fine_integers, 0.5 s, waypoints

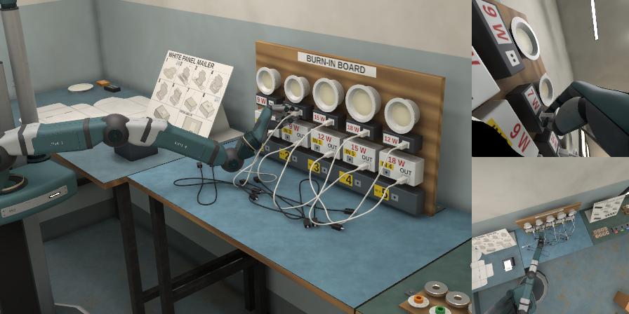R 568 711 199, 59 81 4, -2 -4 100, 0, tips 13 38 124, 15 60 127, 7 45 63. Base. Camera 1740 -668 802, -67 64 -38, 71 71 -5
56784,71105,19944,6019,18158,19016,0,1258,3809,12372,1536,5983,12670,656,4499,6315,0,0,0

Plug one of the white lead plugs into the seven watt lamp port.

56683,69398,20011,6106,18153,18916,1580,1466,2675,12380,1544,6801,12550,657,4494,6851,-1,0,8
